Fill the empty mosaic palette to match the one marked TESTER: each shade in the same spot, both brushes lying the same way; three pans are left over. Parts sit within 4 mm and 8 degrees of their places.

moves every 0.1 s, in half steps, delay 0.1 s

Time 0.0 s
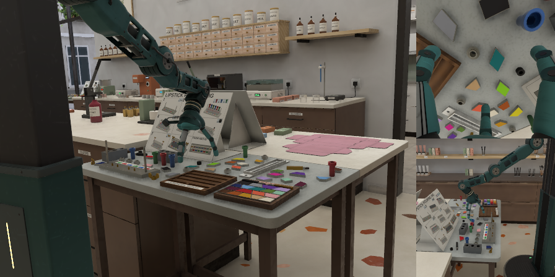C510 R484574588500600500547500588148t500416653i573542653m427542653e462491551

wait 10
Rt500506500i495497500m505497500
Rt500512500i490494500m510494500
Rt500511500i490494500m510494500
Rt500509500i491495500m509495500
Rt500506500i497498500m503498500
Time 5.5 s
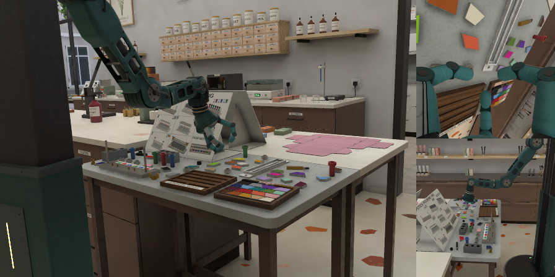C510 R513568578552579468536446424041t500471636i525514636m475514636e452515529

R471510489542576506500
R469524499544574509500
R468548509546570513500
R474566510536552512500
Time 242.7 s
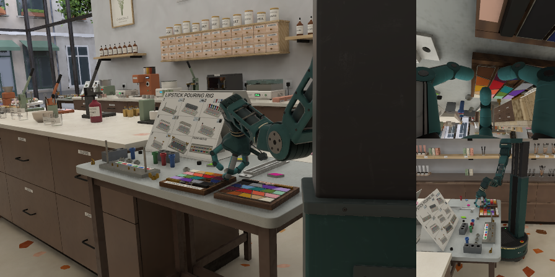C510 R511583546462590521419478446034t500471637i525515637m485509632e548542467

Ri502501502
hold
R500494502500504500500
R505478505498512499500i501501501
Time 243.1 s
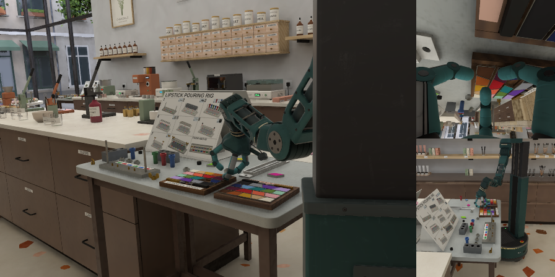C510 R511583546462590521419478446034t500471637i526515637m485509632e547542467

R516468515498528499500t500498500i502501500m493504502
R531472526493550497500i499500498m491505503
R543484533489570496500t500499500m492505503
R548492538487580497500i498499499
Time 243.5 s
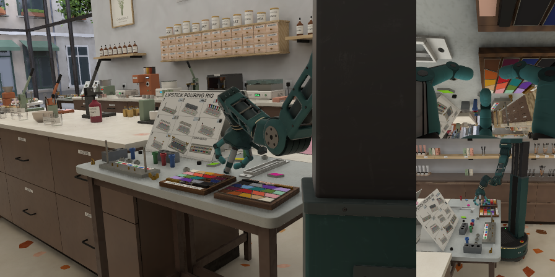C510 R516578550470591527407478472041t500470637i527515637m478512634e545536474

R550498539488584501500
R552498539491586504500m499501501
R553498535496586511500
R552498531504586518500
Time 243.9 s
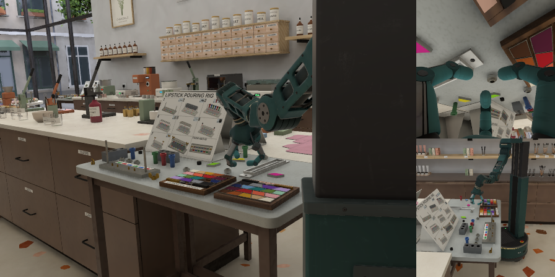C510 R526577558486593533407476527042t500470637i525515637m476514636e544525483

R554500526507586521500
R553500524506584523500
R552500521500584525500
R552500519496584526500
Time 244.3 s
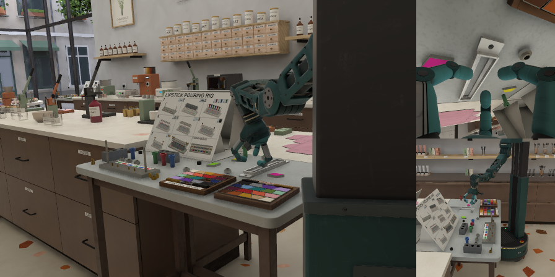C510 R537577564496591542446463576042t500470637i525515637m475514636e550518490

R551498515496582526500
R551498508496582528500
R552498502498582527500
R551500498500584527500
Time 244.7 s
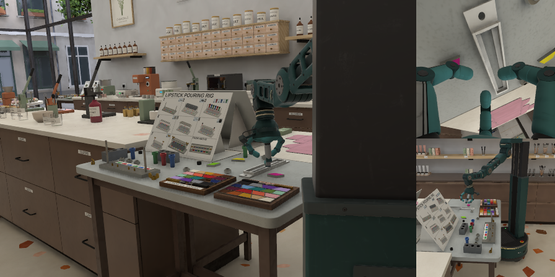C510 R550577567505592538516462591042t500470637i525515637m475514636e561513496

R550500494497584523500
R549500490492584520500
R548500485492584516500
R547502481493584512500
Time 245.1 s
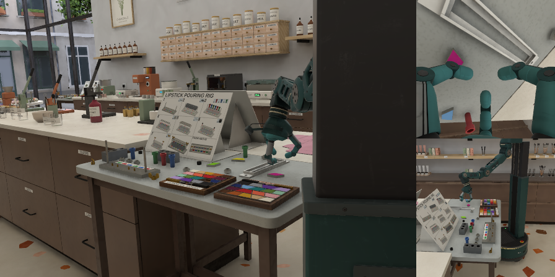C510 R561577565512595530573471563042t500470637i525515637m475514636e570520493

R547500474496586509500
R546500469504586507500
R545500465511586504500
R544500461514586499500
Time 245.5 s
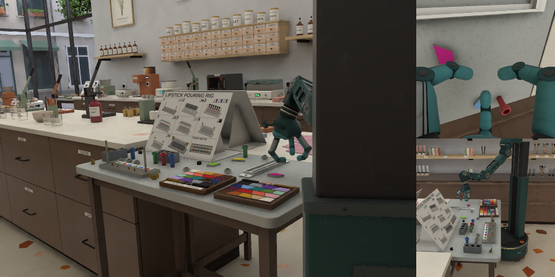C510 R570577560520596519596478514042t500470637i525515637m475514636e574529486

R544500459514588497500
R543502457513588495500
R543502455510586491500
R542502453510586489500
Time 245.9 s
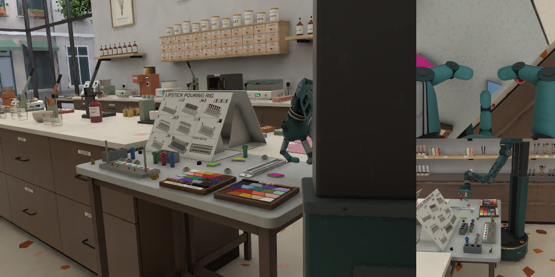C510 R581577550533594510579478443042t500470637i525515637m475514636e573543471

R540506453510582489500
R537516456505576488500
R529528466502558491500
R518540479503536493500
